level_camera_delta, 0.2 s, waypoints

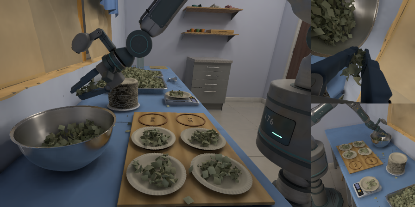R -246 154 535, -80 59 -2, -59 -80 -2, 13. Base. Camera 342, 1 33 94, 100 -3 0

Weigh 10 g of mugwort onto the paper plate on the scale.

R512492547500507500499 B500500500
